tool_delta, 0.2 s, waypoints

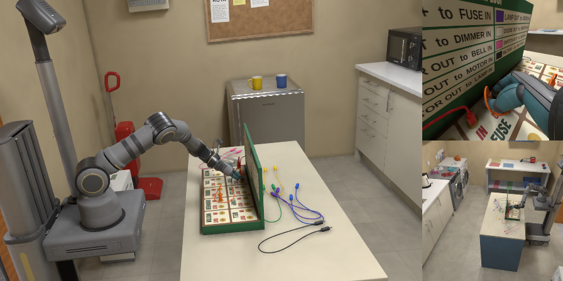R 56 694 1309, 64 71 29, 36 6 -93, 1, tips 14 31 104, 14 51 105, 5 38 52. Base. Camera 756, -3 37 93, 100 9 0

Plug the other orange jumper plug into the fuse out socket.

R495500505500500500499t501516494i502485494m500500500 B500500500
